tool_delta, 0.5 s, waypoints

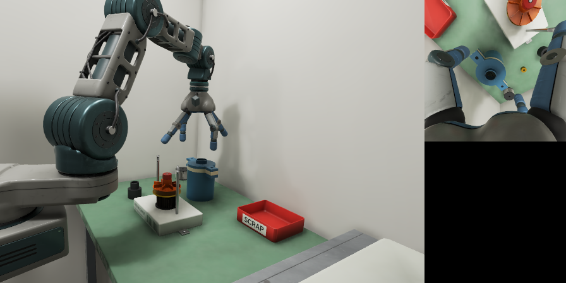R -41 174 903, 0 100 1, -68 0 74, 135, tips 0 -76 157, 124 0 138, 0 78 158, -124 0 138. Base. Camera 375, 1 19 98, 100 -5 0

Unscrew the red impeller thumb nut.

R555482496500501627460t500523500i499500500m500480500r500500500 B500500500
